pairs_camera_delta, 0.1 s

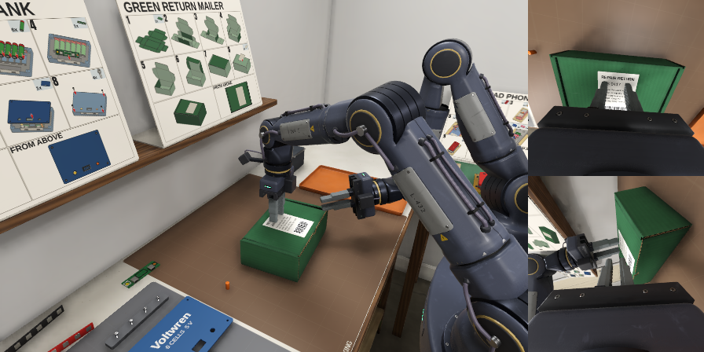R 162 71 921, -98 21 1, 20 92 35, 12. L 33 98 914, 0 89 45, 43 -40 81, 30. Base. Camera 593, 0 -89 -45

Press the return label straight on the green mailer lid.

R: position x=+17 y=-43 z=+31 rotation rx=-2.1 ry=+1.7 rz=-3.4 grip=+40 | L: position x=+27 y=+6 z=-10 rotation rx=+0.0 ry=+0.1 rz=+0.0 | base forward=+0 left=+0 turn_left=+0.0
